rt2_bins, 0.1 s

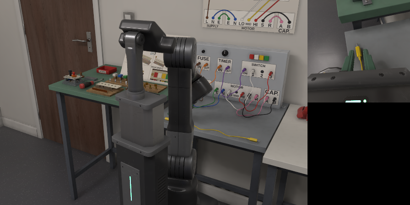R 330 232 46, 0 70 -71, 100 0 0, 21. Base. Camera -795 -580 671, 71 59 -38, 63 -78 -2

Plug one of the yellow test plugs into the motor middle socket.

0 128 130 126 128 128 133 206 128 128 128
